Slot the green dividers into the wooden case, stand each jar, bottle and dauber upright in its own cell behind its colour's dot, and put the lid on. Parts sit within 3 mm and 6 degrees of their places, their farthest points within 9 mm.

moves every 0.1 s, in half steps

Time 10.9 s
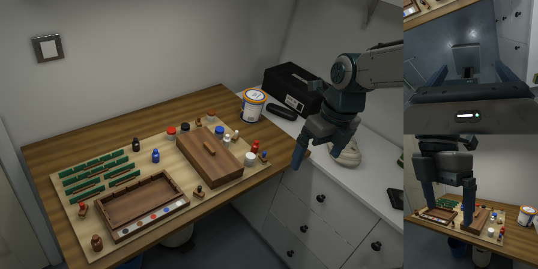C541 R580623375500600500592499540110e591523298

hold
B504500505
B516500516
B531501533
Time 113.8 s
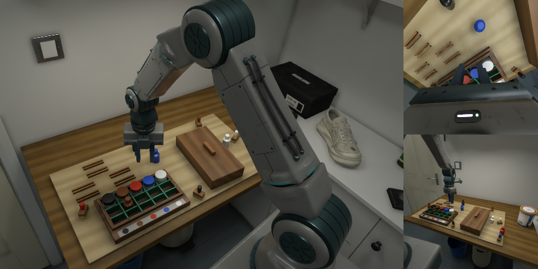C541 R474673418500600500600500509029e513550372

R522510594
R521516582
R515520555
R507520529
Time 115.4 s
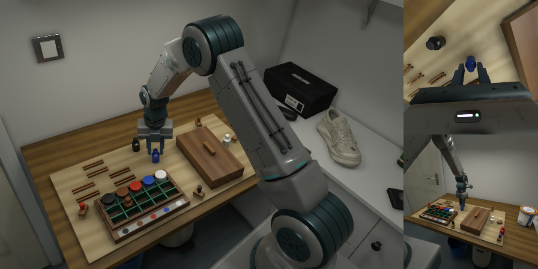C541 R479685436500600501599500510029e513562385

hold
R500500500500500500500
hold
R500496500
R500480500500500500496
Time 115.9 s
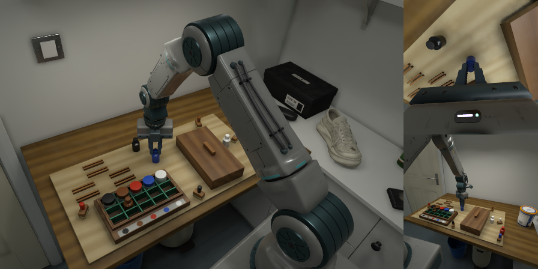C541 R479685436500600501599500510015e513562385

R501458494
R503432483
R505416468
R506422443
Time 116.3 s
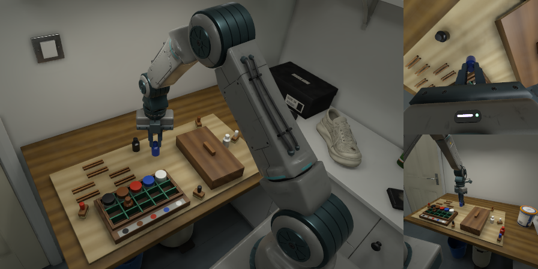C541 R479672433500600501599500510015e517553379

R508440422
R511466408
R511486401
R510504400
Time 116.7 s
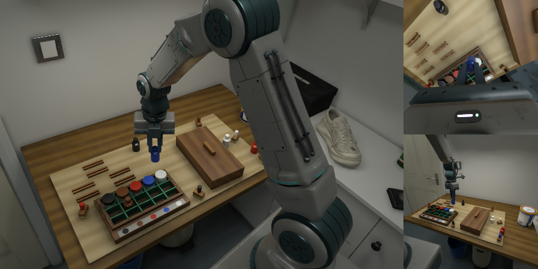C541 R481663414500600501599500510015e521542365

R511516404
R509538424
R506554448
R502552474
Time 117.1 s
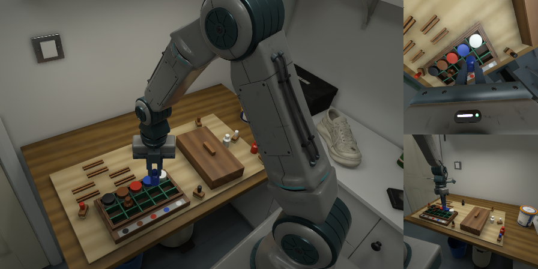C541 R482671397500600501599500510015e519540360

R502536492
R502518499
hold
hold
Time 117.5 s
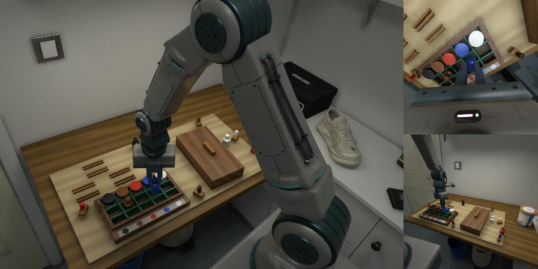C541 R483676396500600500599500510015e517542362

hold
R500512500
R500526500
R498532501
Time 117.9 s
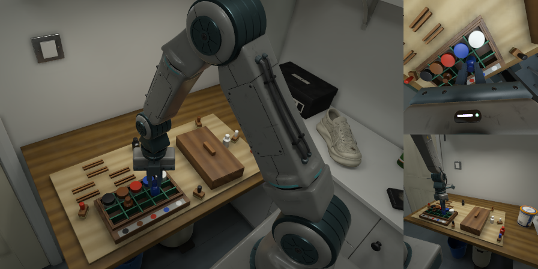C541 R483679396500600500599500510015e515544363

R500528500
R500522500
R500514500
R500508500
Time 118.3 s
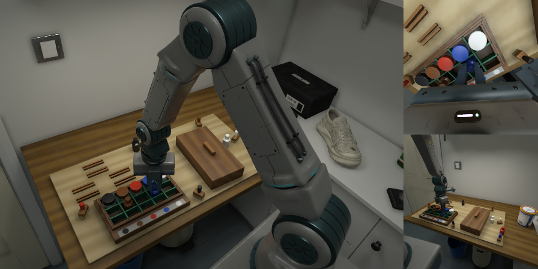C541 R483683396500600500599500510015e513547366

hold
hold
R500500500
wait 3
R500500500500500500510
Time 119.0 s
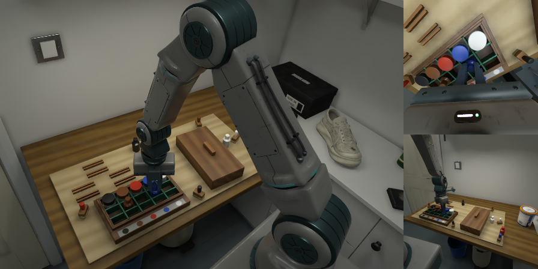C541 R483683396500600500599500510023e513547366

R500500500500500500508
hold
hold
R500492500
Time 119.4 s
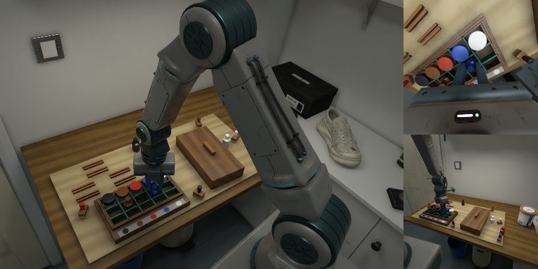C541 R483683396500600500599500510023e513547366

R500474500
R494460513
R479464548
R464476579
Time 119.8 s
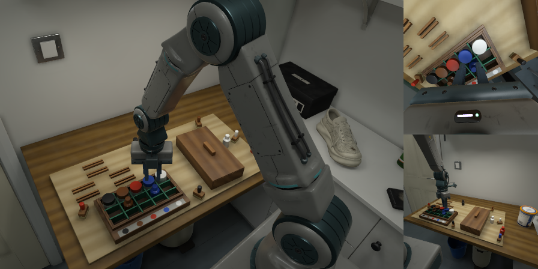C541 R480676403500600501599500510023e515545364

R458490593
R458496595500500500506
R458498595
R457500598
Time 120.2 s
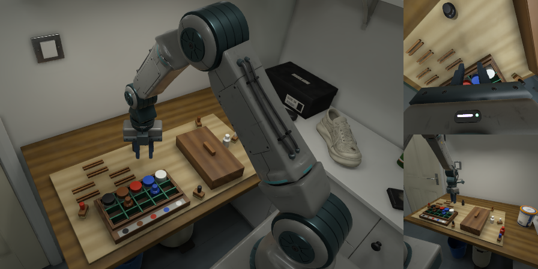C541 R471675424500600500599500510029e512553374

R456502597
R457504594
R461508589
R466510575
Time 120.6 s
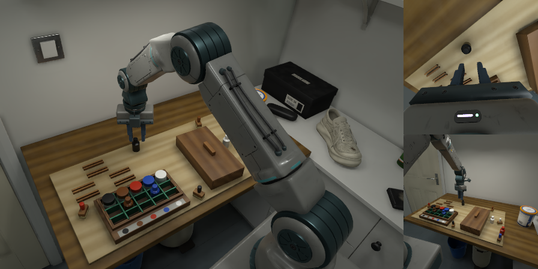C541 R462677443501600500599499510029e507566384

R478512550
R487510528
R495506511
hold
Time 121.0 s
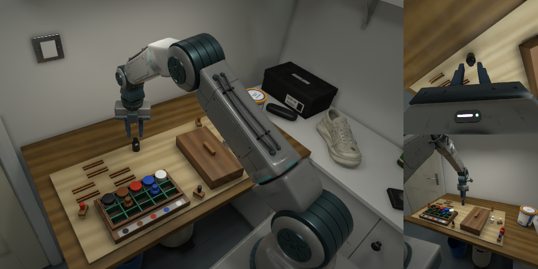C541 R460679449500600500599500510029e506573389

hold
hold
R500518500
R500534500
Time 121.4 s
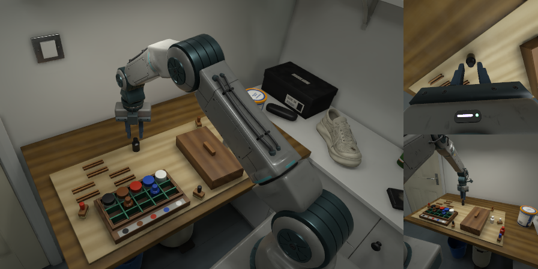C541 R460681449500600501599500510029e506574389

R500536500
R500524500
R500512500
hold
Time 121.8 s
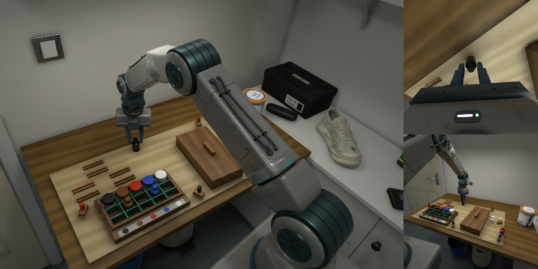C541 R460686449500600501599500510029e505577390

hold
R502498499500500500483
hold
R500500500
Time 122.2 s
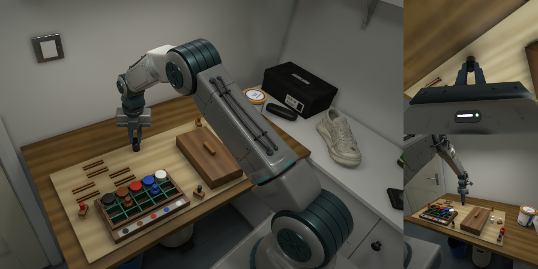C541 R460685449500600501599500510015e505577390

hold
R499496498
R499478496500500500496
R499456488
R499434467
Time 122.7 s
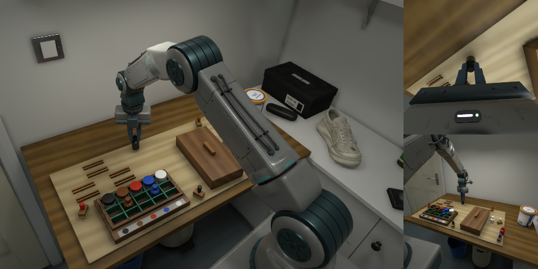C541 R460681448500600501599500510015e505573388

R499426441
R498438417
R497456406
R497474398
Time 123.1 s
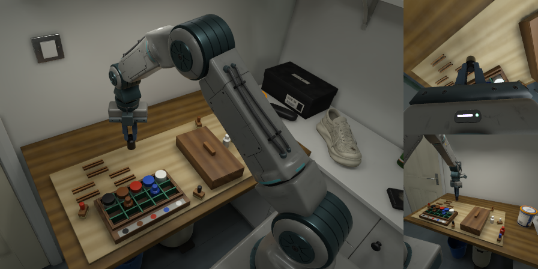C541 R459668431500600501599500510015e508558377

R497484394
R497492391
R496498392
R496500392
